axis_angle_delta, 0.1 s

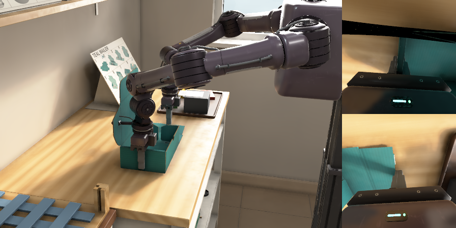R 545 -270 879, 0 -1 -100, 1 -100 1, 0. L 541 133 884, 1 0 -100, 2 -100 0, 9. Base. Camera 183 1295 1534, 21 -91 -36, -97 -23 2

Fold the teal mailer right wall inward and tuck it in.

right position: 0.1 0.6 1.9; rotation: 0.97 -0.04 0.23 0.5
left position: 0.0 -0.1 -0.3; rotation: -0.55 0.83 0.14 0.6; gripper: 0.4
base: 0.0 0.0 0.0
